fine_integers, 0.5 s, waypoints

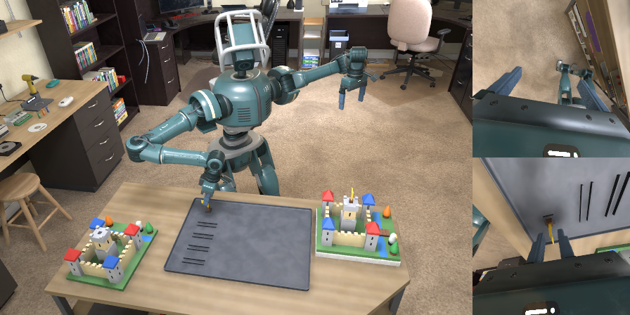R 274 -355 65, -18 -20 -96, 71 -70 1, 25. L 358 342 315, 0 0 -100, 0 -100 0, 110. Base. Camera 1262 -794 1006, -71 42 -57, 54 84 -5
27392,-35467,6514,27716,11597,-3788,2549,35797,34192,31487,-31372,-74,-44,11000,0,0,0

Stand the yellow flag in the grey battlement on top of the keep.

27456,-35438,3108,27772,11608,-3732,49,35804,34173,31516,-31370,-74,-43,11000,-13,12,0
